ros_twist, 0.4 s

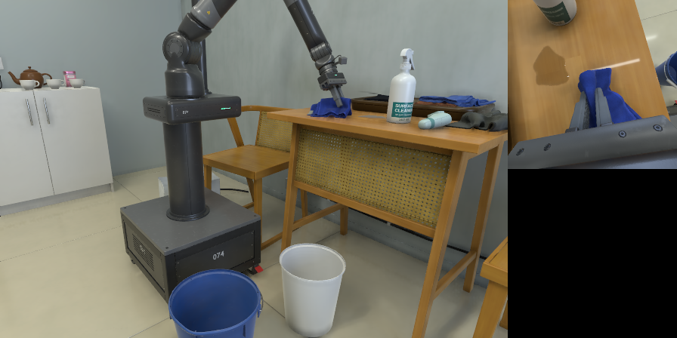R 482 431 800, 51 0 -86, 1 -100 1, 12. Camera 1233 -616 929, -74 60 -30, 63 77 0

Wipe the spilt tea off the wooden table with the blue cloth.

twist: {linear: {x: 0.156, y: 0.147, z: 0.017}, angular: {x: 0.01, y: 0.02, z: 0.00}}
gripper: {position: 0.006}
